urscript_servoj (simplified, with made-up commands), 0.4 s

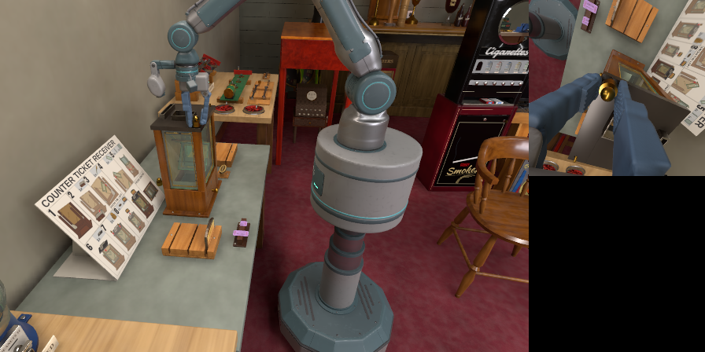R joints 0 28 99 0 53 89, 581 -2 365, 0 1 -100, 100 0 0, 23. Torso joints 243. Base. Camera 414 949 743, -6 -85 -52, -100 5 2
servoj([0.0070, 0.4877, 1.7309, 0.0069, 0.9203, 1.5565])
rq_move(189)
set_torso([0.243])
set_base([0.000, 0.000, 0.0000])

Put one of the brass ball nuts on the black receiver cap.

servoj([0.0210, 0.4818, 1.7452, -0.0017, 0.9127, 2.3977])
rq_move(255)
set_base([0.000, 0.000, -0.0001])
